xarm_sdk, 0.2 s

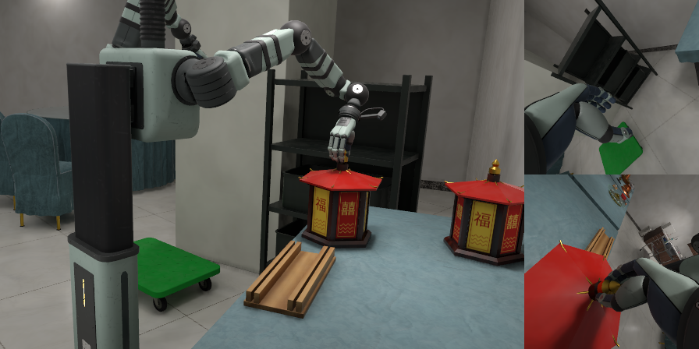R 457 -346 242, 0 0 -100, -99 -17 0, 20, tips 14 23 104, 18 56 105, 4 56 105, -10 51 102. L 452 267 429, 0 -1 -100, -100 0 0, 51, tips 13 -7 104, 18 -71 105, 3 -71 105, -11 -71 102. Base. Camera -672 -1080 487, 71 66 -22, 69 -73 4
right.set_servo_cartesian([457.4, -345.5, 242.2, -179.8, -0.3, -80.2])
right.set_gripper_position(215)
right.move_thumb(14.5, 23.1, 104.4)
right.move_index(17.9, 56.3, 105.4)
right.move_middle(4.2, 56.0, 105.0)
right.move_ring(-10.4, 50.6, 102.4)
left.set_servo_cartesian([451.6, 267.2, 429.4, 179.9, -0.4, -89.7])
left.set_gripper_position(542)
left.move_thumb(13.1, -7.1, 104.4)
left.move_index(18.2, -71.3, 105.4)
left.move_middle(2.8, -70.9, 105.2)
left.move_ring(-10.5, -71.2, 102.2)
base.move(0.0, 0.0, 0.0)

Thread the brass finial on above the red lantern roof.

right.set_servo_cartesian([457.5, -345.8, 238.5, -180.2, 0.1, -105.2])
right.set_gripper_position(56)
right.move_thumb(15.4, 40.2, 98.4)
right.move_index(16.9, 42.5, 100.5)
right.move_middle(3.9, 49.0, 103.1)
right.move_ring(-10.4, 51.0, 102.4)
left.set_servo_cartesian([451.9, 266.9, 429.3, 179.9, -0.3, -89.7])
left.set_gripper_position(546)
left.move_thumb(13.1, -6.9, 104.4)
left.move_index(18.2, -71.5, 105.4)
left.move_middle(2.8, -71.0, 105.2)
left.move_ring(-10.5, -71.0, 102.2)
base.move(0.1, -0.1, 0.0)
